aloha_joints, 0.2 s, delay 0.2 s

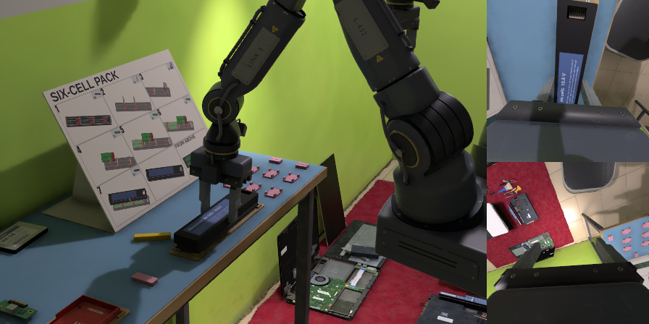R joints -7 9 5 105 -21 72 20, 393 -210 245, 0 0 -100, 0 100 0, 110. L joints -13 36 -46 111 13 31 72, 410 353 38, 5 2 -100, -96 -29 -5, 50. Torso joints 498. Base. Camera -486 1208 637, 65 -67 -37, -72 -70 0
[-0.234, 0.630, -0.797, 1.940, 0.233, 0.535, 1.252, 0.46, -0.125, 0.153, 0.084, 1.827, -0.373, 1.259, 0.342, 1.00, 0.498, 0.000, 0.000, 0.000]

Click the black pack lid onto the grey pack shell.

[-0.214, 0.667, -0.785, 1.900, 0.238, 0.593, 1.256, 0.37, -0.125, 0.153, 0.084, 1.827, -0.373, 1.259, 0.342, 1.00, 0.498, 0.000, 0.000, 0.000]
